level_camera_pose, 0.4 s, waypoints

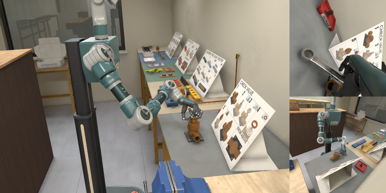R 223 631 1299, 7 83 -56, 99 -13 -7, 22, tips 16 21 106, 17 73 107, 6 44 74, -10 40 66, -21 39 60. Base. Camera 684, -2 34 94, 100 6 0
R556658575507583444599487493022t500500500i500500500m500500500r500500500l500500500 B500500500

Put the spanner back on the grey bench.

R556657574506583444599488493018t501505500i501495500m500500499r500500499
